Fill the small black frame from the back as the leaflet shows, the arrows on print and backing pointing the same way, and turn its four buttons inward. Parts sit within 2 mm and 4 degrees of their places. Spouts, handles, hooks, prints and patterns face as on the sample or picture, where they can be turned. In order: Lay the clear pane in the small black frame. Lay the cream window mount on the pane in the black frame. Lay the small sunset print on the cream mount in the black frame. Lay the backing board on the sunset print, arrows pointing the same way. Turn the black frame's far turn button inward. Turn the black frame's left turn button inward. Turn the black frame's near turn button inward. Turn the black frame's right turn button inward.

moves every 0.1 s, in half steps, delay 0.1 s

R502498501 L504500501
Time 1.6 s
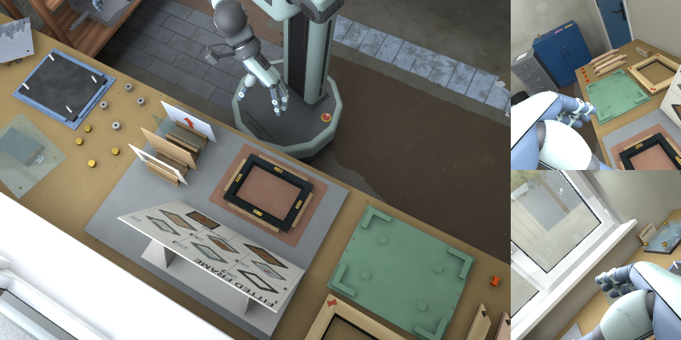C566 R392729482522504402403513479081t513490603i518589604m503590605r489590602e407724604 L493720388483591462409500541081t513510603i518411604m503411605r489410602e521667463

B501504504
B503514515
B505527530
R510498489 B507541545
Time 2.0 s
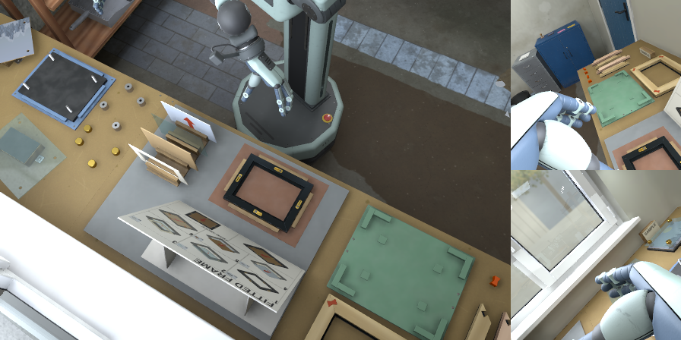C566 R394729478524504403404513477081t513490603i518589604m503590605r489590602e407724601 L498719386484591461408500538081t513510603i518411604m503411605r489410602e523667462

L512506485 B509552557
B510560566
B511563570
B510564571
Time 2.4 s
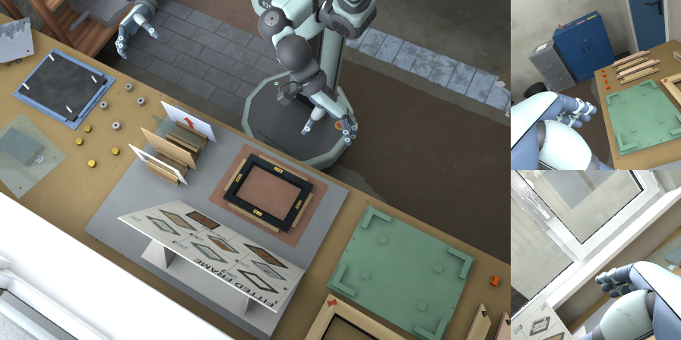C566 R418730437540505409409513461081t513490603i518589604m503590605r489590602e408723566 L536721364490591459403500522081t513510603i518411604m503411605r489410602e545667446

B510561567
B509555560
B508545550
B506534538
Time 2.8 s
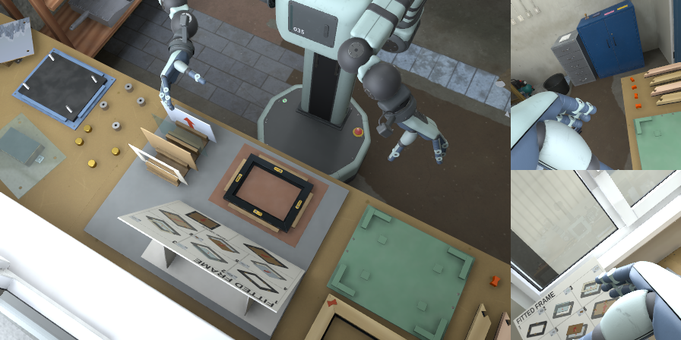C566 R451729401556505417418513445081t513490603i518589604m503590605r489590602e418724524 L580720351498591458400500504081t513510603i518411604m503411605r489410602e574667433

B504520523
hold
hold
hold
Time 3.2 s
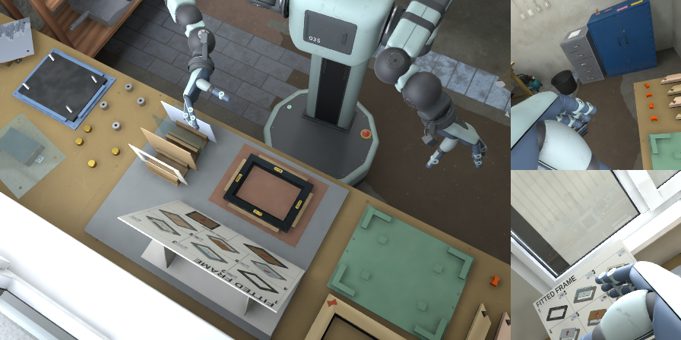C566 R463729391561505421421513440081t513490603i518589604m503590605r489590602e424724508 L595720348500591458400499498081t513510603i518411604m503411605r489410602e587667429

hold
hold
hold
hold
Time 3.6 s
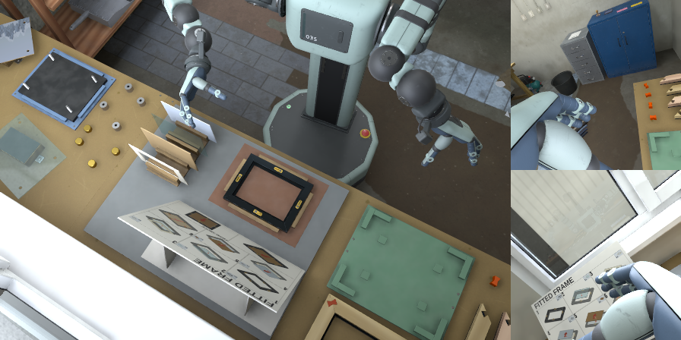C566 R461729391561504421421513440081t513490603i518589604m503590605r489590602e424723509 L593720349501591458400500498081t513510603i518411604m503411605r489410602e586667429

hold
hold
hold
hold
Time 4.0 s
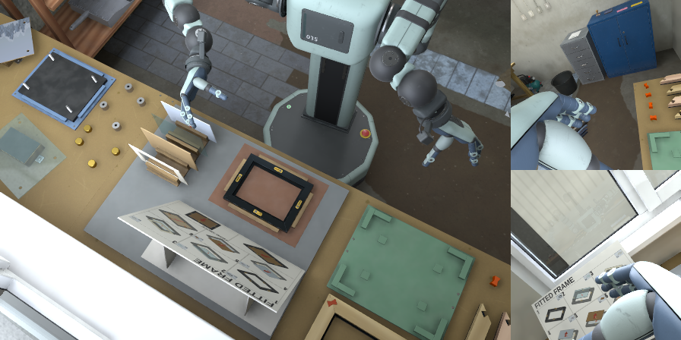C566 R461729392561504421421513440081t513490603i518589604m503590605r489590602e424724509 L593720349501591458400500498081t513510603i518411604m503411605r489410602e586667429

hold
Ri501500500r500487501
Ri502500500m501500500r500463494
Rm502500500r502448471
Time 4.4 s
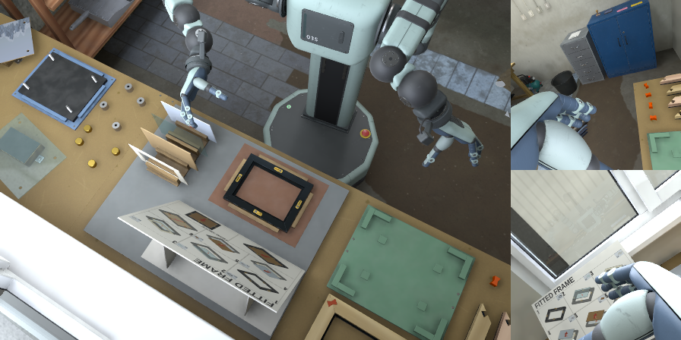C566 R462729391561504421421513440081t513490603i518589604m503590605r489582603e424724509 L593720349501591458400500498081t513510603i518411604m503411605r489410602e586667429

Rr502459456
Rr502483464
Rr501496483
Rr500499494
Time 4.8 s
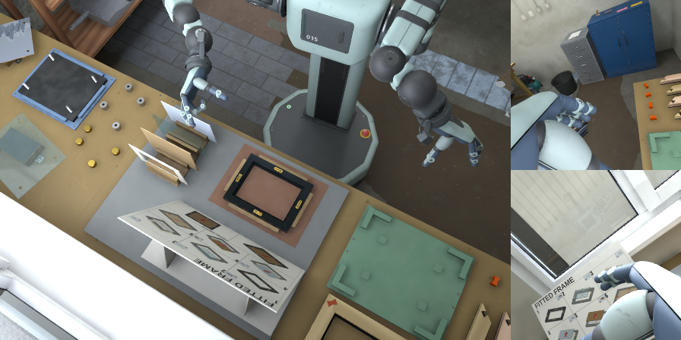C566 R461729391561504421421513440081t513490603i520589604m505590605r491534561e424724509 L593720349501591458400500498081t513510603i518411604m503411605r489410602e586667429

Rt500501500i500496501m500499500r500500496
R496506505502498505500t500504501i500493501m500495500
R486514510509494512500t500507501i500490501m500492500
R476524515514492515500t500510501i500490500m500490500r500500499
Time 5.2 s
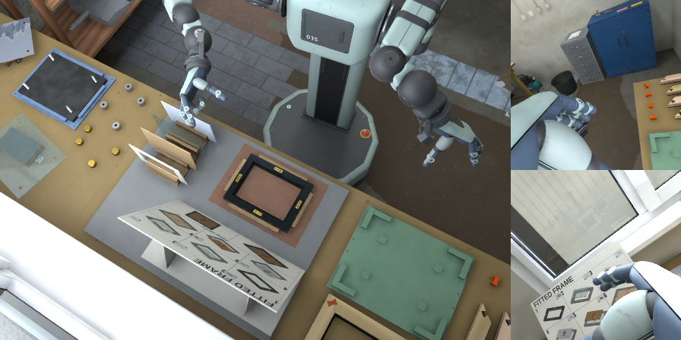C566 R461730392562507422421512439080t513492604i520583605m505587605r491534556e424724509 L593720349501591458400500498081t513510603i518411604m503411605r489410602e586667429

R471530517516490520500t500511500i500490500m500490500
R468534519519488524500t500511500i500490500m500489500
R468534519521486524500t500511500i500489500m500489500
R468536519521486524500t500511500i500489500m500489500
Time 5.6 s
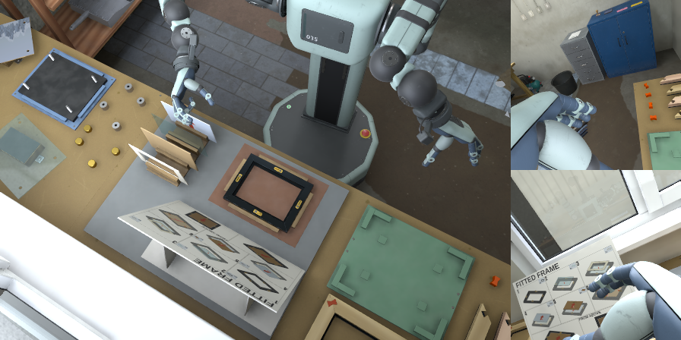C566 R454738395565526428425508435054t513505604i520570606m505574605r491534555e424729514 L593720349501591458400500498081t513510603i518411604m503411605r489410602e586667429

R469536517519486526500t500511500i500490500m500489500
R469536517519488526500t500510500i500495500m500495500
R468536519519488526500t500503500i500497500m500495500
R468536519520488526500t500503500m500496500
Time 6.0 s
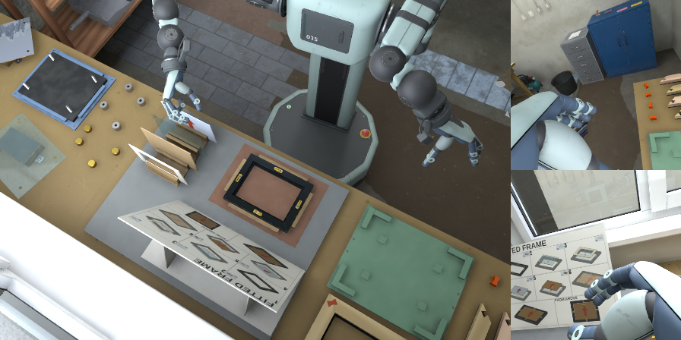C566 R447746399565546439430504429031t513517605i520560606m505563605r491534555e424730515 L593720349501591458400500498081t513510603i518411604m503411605r489410602e586667429

R469536517521486524500i500497500m500498500
R469534517521486524500t501511498i500494499m500495499r500500498
R471536517519486526500t500501500i501500500m500499500r501500500
R471536517519488526500t500499500i500502500r500500501
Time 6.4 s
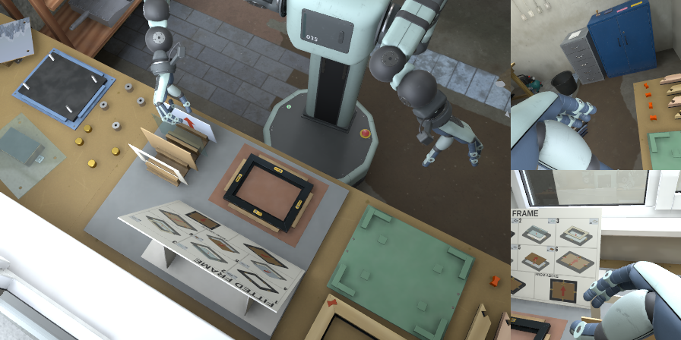C566 R439754403560565453436503423021t513523604i520556605m505558605r491534554e424729514 L593720349501591458400500498081t513510603i518411604m503411605r489410602e586667429

R471538517519488526500r500500501
R469536517520488526500
R471538517521486524500
R473536516519488524500
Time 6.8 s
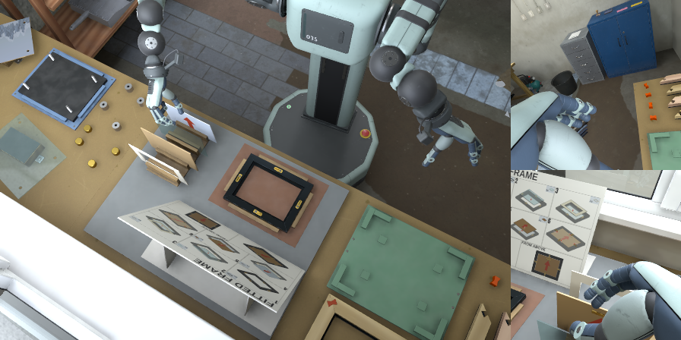C566 R432763406549581468443503418026t513520604i520559605m505559605r492534556e424726512 L593720349501591458400500498081t513510603i518411604m503411605r489410602e586667429

R474534514517488523500
R476528513514490520500
R483520511512492515500
R491512507507496509500
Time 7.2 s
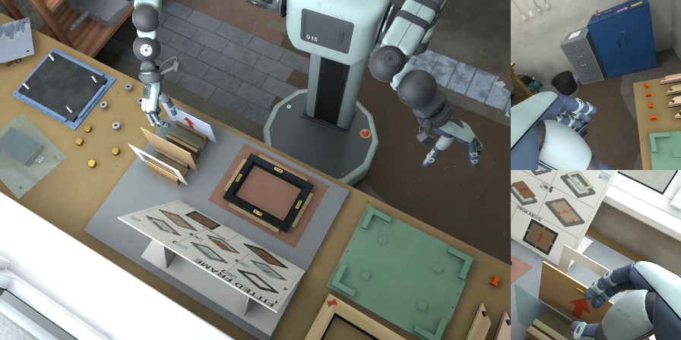C566 R426770409539590482449504414026t513520604i520559605m505559605r492534556e424722509 L593720349501591458400500498081t513510603i518411604m503411605r489410602e586667429

hold
hold
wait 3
R506496500
hold
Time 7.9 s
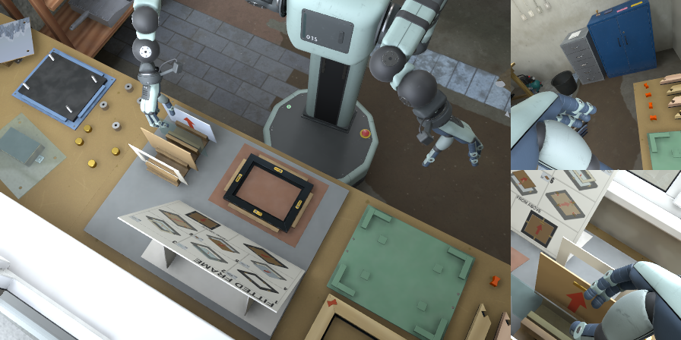C566 R425771410536592484450505413026t513520604i520559605m505559605r492534555e424721508 L593720349501591458400500498081t513510603i518411604m503411605r489410602e586667429

hold
hold
R501512503t500503500i500497500m500497500
R501528503499502502500t500505500i500495500m500495500
R501534503i500495500m500495500
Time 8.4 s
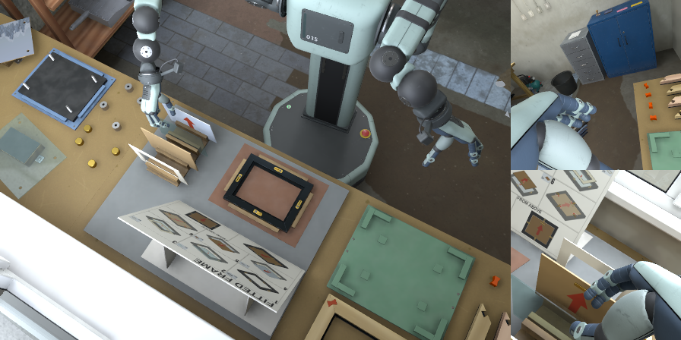C566 R425772410536592484450505413025t513520604i520558605m505558605r492534555e424721508 L593720349501591458400500498081t513510603i518411604m503411605r489410602e586667429

R502530501t500504500i500495500m500495500
R501528503t500504500i500495500m500495500
R501522503i500495500m500495500
R502512501t500504500i500494500m500495500
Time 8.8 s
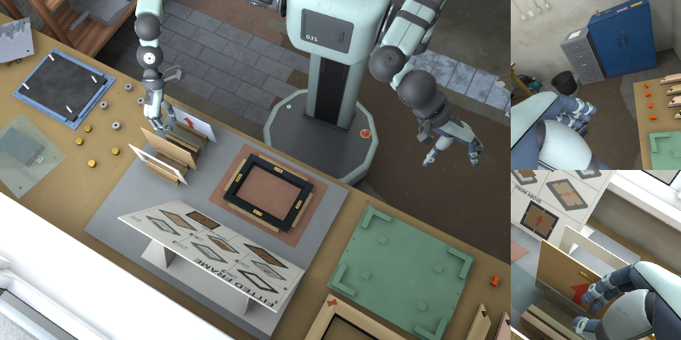C566 R425779410536592484449505414013t513526604i520552606m505552605r492534555e424723508 L593720349501591458400500498081t513510603i518411604m503411605r489410602e586667429

Rt500504500i500494500m500495500
Rt500504500i500494500m500495500
Rt500504500i500495500m500495500
Rt499504500
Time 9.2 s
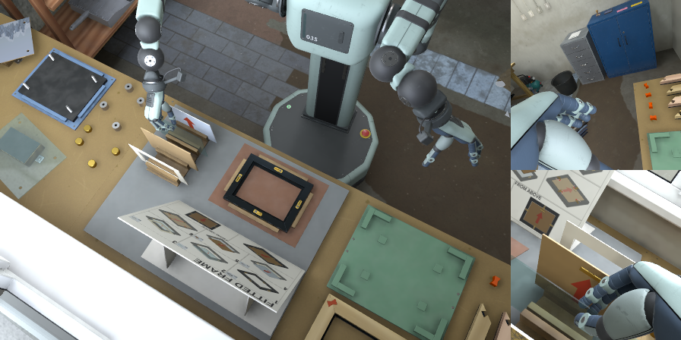C566 R425781410536592484449505414003t513530604i520545606m505546606r492534555e423724508 L593720349501591458400500498081t513510603i518411604m503411605r489410602e586667429

R503496503t500501500m500499499
R503492503t500506498i499496499m500497498r500500499
R502480501t501512496i499494498m500495497r500500497
R503464499t502515494i498493497m499494497
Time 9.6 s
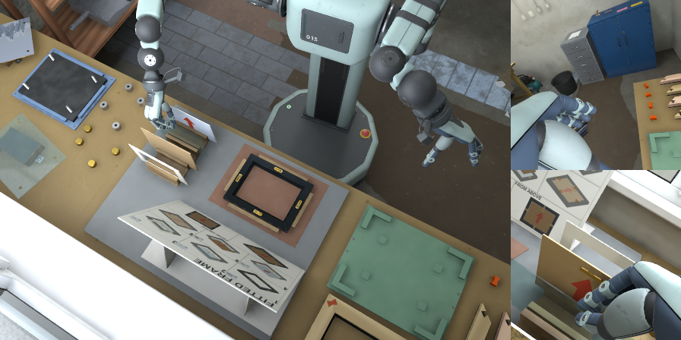C566 R425780410536592484449505414000t513531605i520542606m505543605r492534555e424724508 L593720349501591458400500498081t513510603i518411604m503411605r489410602e586667429

R504450499
R510442497t502515495i497492497m499493497r500500498
R533454484502500501500r500500498
R561470466503500499500r500500498
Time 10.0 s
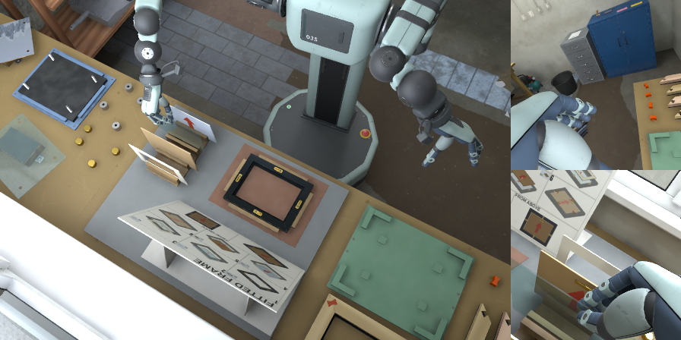C566 R425772410536592484449504414000t513533604i520542606m504543605r492534552e424721508 L593720349501591458400500498081t513510603i518411604m503411605r489410602e586667429

R582486453503500499500
R591494447503500499500r500500498
R595496446503500499500e516454423
R594498448503500497500e520460418
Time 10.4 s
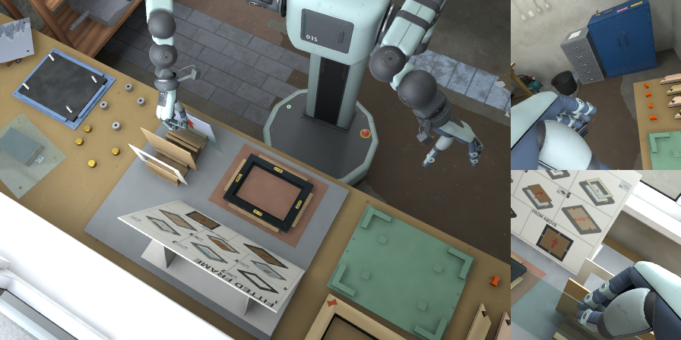C566 R440768401536592486449506414000t513532605i519542606m505542605r492534550e426710497 L593720349501591458400500498081t513510603i518411604m503411605r489410602e586667429

R594498448503500497500t501514494r500501498e526462414
R592498448503500497500
R591502445508500494500
R588508442513500492500
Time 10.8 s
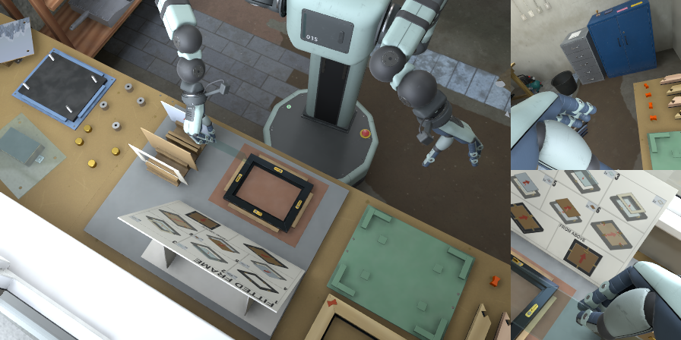C566 R459768390538592488449510414000t513532604i519542605m505542605r492535548e432702480 L593720349501591458400500498081t513510603i518411604m503411605r489410602e586667429

R587516439521500488500r500501499
R583520438526500486500
R576522442527502484500
R567520447524502485500
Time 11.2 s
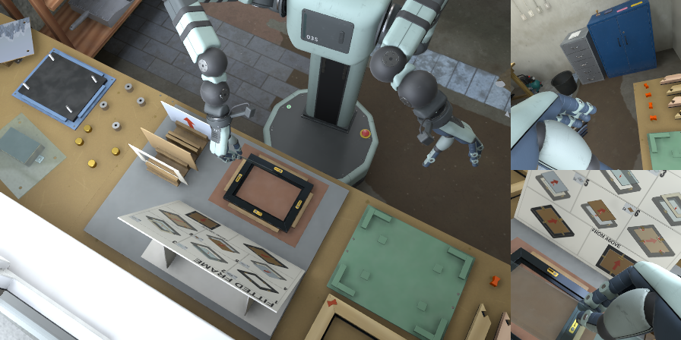C566 R477771378545590501451526417000t512532604i519542605m505542605r492536547e444698459 L593720349501591458400500498081t513510603i518411604m503411605r489410602e586667429

R555516458519502488500
R540510471514500490500
R520504486508500494500
hold
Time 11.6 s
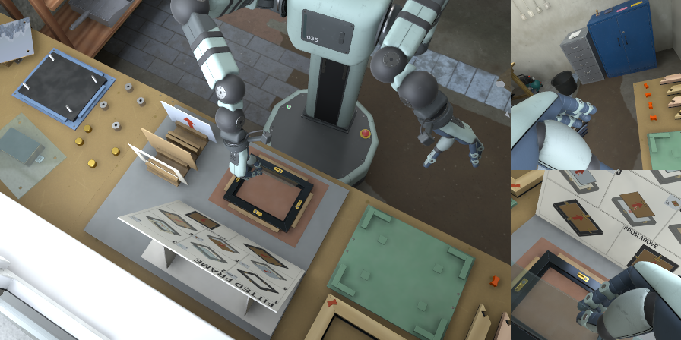C566 R490775369552584514453542422000t512532604i519542605m505542605r492536547e454701445 L594720348500591458400500498081t513510603i518411604m503411605r489410602e586667429

R499498502
hold
hold
hold
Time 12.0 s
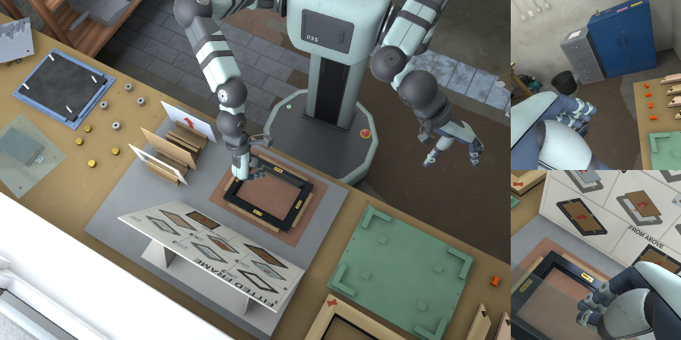C566 R490775368553583515453544423000t512532604i519542605m505542605r492536547e455701443 L594720349501591458400500498081t513510603i518411604m503411605r489410602e587667429

R497500503
hold
R497500503
hold
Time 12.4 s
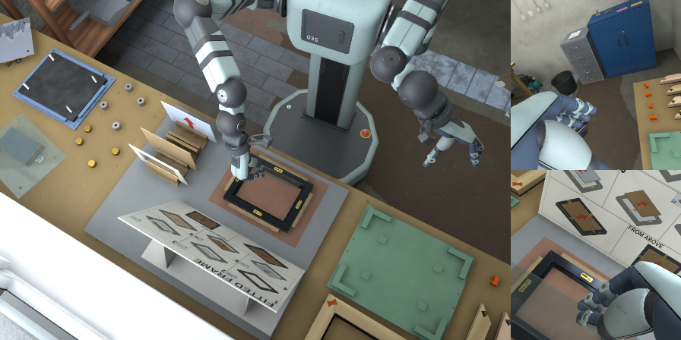C566 R490775368553584515453543423000t512532604i519542605m505542605r492536547e455701444 L594720349500591458400500498081t513510603i518411604m503411605r489410602e586667429

hold
hold
R504504506496502505500
R508510507493502508500e498506499
R510514508490502509500
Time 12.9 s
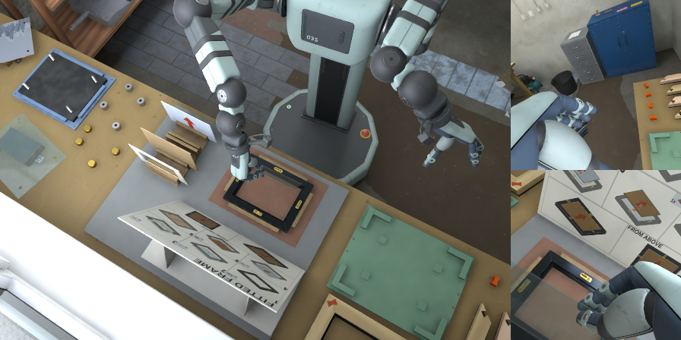C566 R490775368552584514452542423000t512532604i519542605m505542605r492536547e455701444 L594720349501591458400500498081t513510603i518411604m503411605r489410602e586667429

R510516508490502509500
R508516507494502506500
R505514504
R503512503
